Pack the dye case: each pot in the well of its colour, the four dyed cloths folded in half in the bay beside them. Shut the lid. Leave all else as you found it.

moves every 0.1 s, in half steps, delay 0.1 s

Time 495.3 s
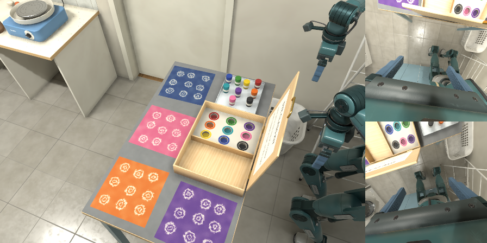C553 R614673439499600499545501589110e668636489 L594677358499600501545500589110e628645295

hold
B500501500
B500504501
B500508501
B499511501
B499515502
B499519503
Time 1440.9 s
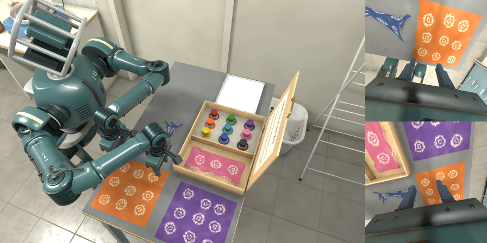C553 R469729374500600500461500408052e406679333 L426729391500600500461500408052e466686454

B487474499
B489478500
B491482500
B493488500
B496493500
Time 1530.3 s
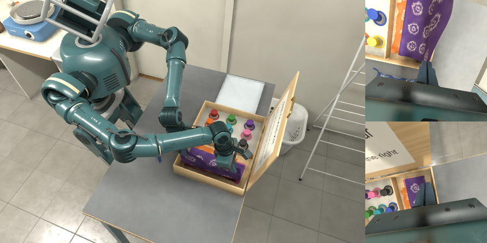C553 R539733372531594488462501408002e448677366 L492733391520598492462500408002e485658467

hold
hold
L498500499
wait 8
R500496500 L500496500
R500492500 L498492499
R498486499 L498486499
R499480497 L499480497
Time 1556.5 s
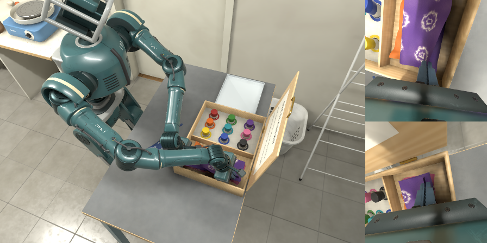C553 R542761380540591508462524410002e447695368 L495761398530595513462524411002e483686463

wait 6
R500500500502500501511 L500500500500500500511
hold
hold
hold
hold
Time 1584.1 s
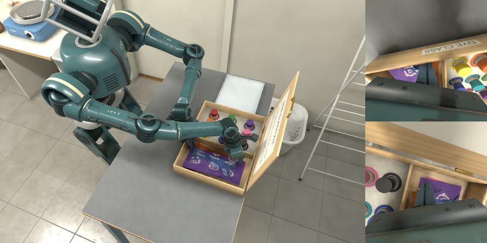C553 R552761397532594487507484402002e461694395 L499760418518598491574492567002e503699497

R502508507 L502508507
R503506505500500500511 L501506504500500500511
R501504504 L501504503
hold
hold
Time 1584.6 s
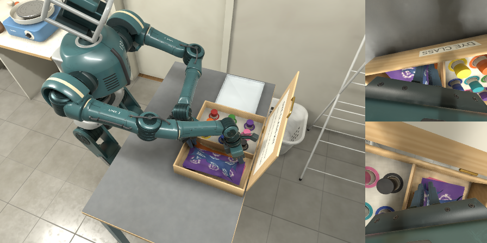C553 R552762399532594487507484402013e461695397 L500761419518598491574492567013e503700498

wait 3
R500494500 L500494500
R498486499 L500488500
R496476501 L503476499
R493468502501502498500 L503466499
R491460503508508494500 L502454501502502501500
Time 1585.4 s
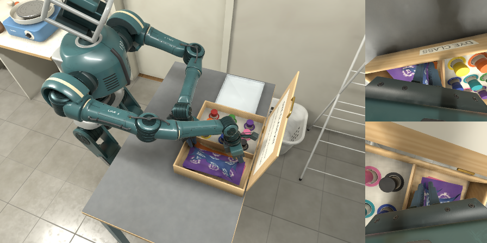C553 R551760399532594487507484402013e461693394 L500759419518598491574492567013e504698498

R487454500515516492500 L499446504503506503500
R487448500519520487500 L495442509503506503500
R486446504521522486500 L495440515501506503500
R488444505521522486500 L494444527503506505500
R489444503523522486500 L492450539503508505500
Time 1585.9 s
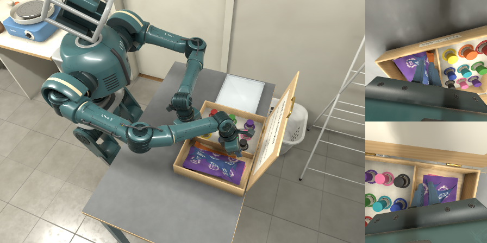C553 R548747399540592494492497400013e456687379 L499744421516598492577492564013e506691499

R491444503523522486500 L490464551503508503500
R491444503521522486500 L489478557503506503500
R490442505521522486500 L489488562503506505500
R492442504521522486500 L489490563503506505500
R492442504521522486500 L489492563503506505500
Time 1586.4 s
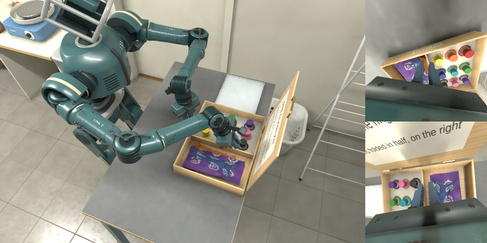C553 R545731400551586503473520406013e449683367 L496736435512599493581494558013e509687512

R492444504521522486500 L489492563503508503500
R494440505521524486500 L489492563505508504500
R494440505523522486500 L490492560503506505500
R496440505523522486500 L491492556503506505500
R496442505521522486506 L492492554503506503500
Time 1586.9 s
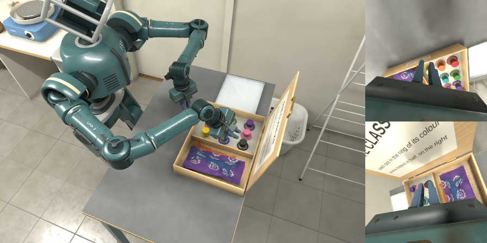C553 R543715402563577508458543420013e443679361 L493733452508600495585495553013e509687527

R496440505521522486500 L490492551503506503500
R499442504521522486500 L492494548503504503500
R501440503521524486500 L492494546503504503500
R501440503521524486500 L492494546501504503500
R505440504521522486500 L493494542501504503500
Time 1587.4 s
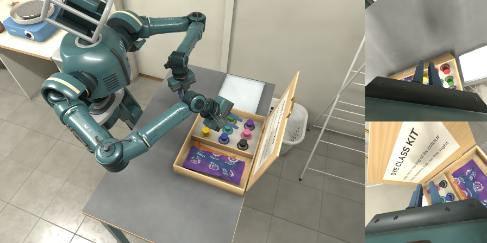C553 R542699403575566508450563441019e440677357 L491732466506600497587497549013e507686540

R511440504521522486500 L492496539503504503500
R518442502521522486500 L493496536503504503500
R523444499521522486500 L496496534501504503500
R528446496521524486500 L494494532501504503500
R533450496521524486500 L496496528
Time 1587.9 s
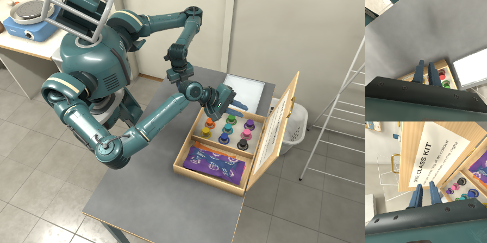C553 R546683403584555504450580467019e441674359 L489730476503600498589498545013e504685550

R542456494522522484500 L496496526501502503500
R546462493520522483500 L497498524501504503500
R549468492519522485500 L496498520
R549472492519522487500 L497498518
R545478491519520487500 L497498516
